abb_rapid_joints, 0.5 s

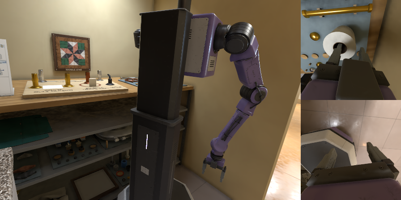R joints 39 22 40 63 -147 -25 118, 199 -242 420, 0 0 -100, 0 -100 0, 94. L joints 106 5 -42 39 67 -90 56, 646 442 967, 0 -1 -100, 87 -50 0, 55. Torso joints 761. Base. Camera -688 -356 1082, 80 54 -27, 58 -81 7
T_ROB_R: MoveAbsJ [38.5,22.4,39.5,62.6,-147.0,-25.3,117.8], vmax, fine, tool0;
T_ROB_R: g_MoveTo 94.0;
T_ROB_L: MoveAbsJ [105.8,5.5,-41.9,38.6,67.1,-90.4,56.4], vmax, fine, tool0;
T_ROB_L: g_MoveTo 55.2;
Set_torso [761.0];
Set_base [0.0,0.0,0.0];

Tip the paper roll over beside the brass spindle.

T_ROB_R: MoveAbsJ [38.5,22.4,39.5,62.5,-147.0,-25.2,117.8], vmax, fine, tool0;
T_ROB_L: MoveAbsJ [103.2,5.7,-41.2,38.2,66.6,-87.6,55.3], vmax, fine, tool0;
T_ROB_L: g_MoveTo 52.2;
